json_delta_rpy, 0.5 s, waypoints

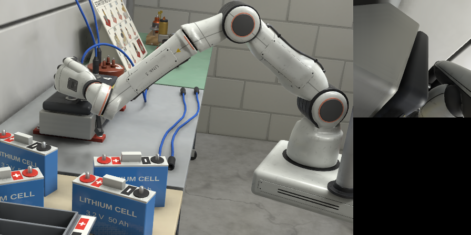R 795 166 170, 39 -92 -2, 91 39 13, 3, tips 17 51 175, 22 88 179, 9 63 89, -14 60 80, -31 60 73. Base. Camera -115 1384 592, 39 -86 -34, -89 -44 9

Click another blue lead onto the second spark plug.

{"arm": {"position": {"x": 0.8, "y": -0.2, "z": -1.3}, "rotation": {"roll": -0.8, "pitch": 4.5, "yaw": -0.3}, "grip": 0.00, "thumb": {"thumb_x": 8.9, "thumb_y": 32.5, "thumb_z": -14.0}, "index": {"index_x": 7.5, "index_y": -38.5, "index_z": -17.0}, "middle": {"middle_x": -0.1, "middle_y": 0.0, "middle_z": -0.1}, "ring": {"ring_x": -0.2, "ring_y": 0.4, "ring_z": -0.4}, "little": {"little_x": 0.7, "little_y": -0.5, "little_z": 0.4}}, "base": {"forward": -0.1, "left": 0.0, "turn_left": 0.0}}
